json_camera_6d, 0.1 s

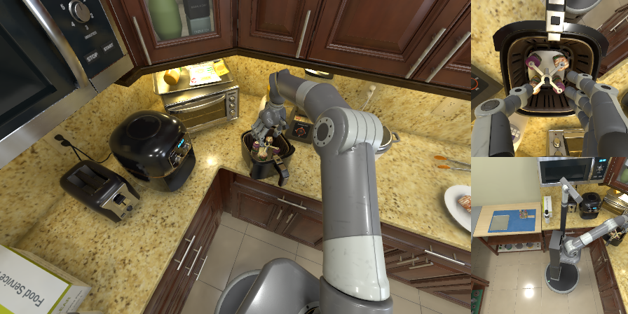R 155 -101 942, -5 61 79, -92 28 -27, 60, tips 0 -44 176, 30 42 184, 0 40 178, -30 53 183. Base. Head 37 54. Camera 932, 0 -59 -81
{"arm": {"position": [0.155, -0.101, 0.942], "rotation": [0.383, 0.745, -0.546, -0.923, 0.280, -0.266], "gripper": 0.060, "thumb": [0.000, -0.044, 0.176], "index": [0.030, 0.042, 0.184], "middle": [0.000, 0.040, 0.178], "ring": [-0.030, 0.053, 0.183]}, "base": [0.000, 0.000, 0.000], "head": [0.649, 0.937]}

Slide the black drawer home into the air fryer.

{"arm": {"position": [0.156, -0.101, 0.941], "rotation": [0.383, 0.745, -0.546, -0.923, 0.280, -0.265], "gripper": 0.060, "thumb": [0.000, -0.043, 0.176], "index": [0.030, 0.028, 0.182], "middle": [0.000, 0.040, 0.178], "ring": [-0.030, 0.049, 0.182]}, "base": [0.000, 0.000, 0.000], "head": [0.648, 0.937]}
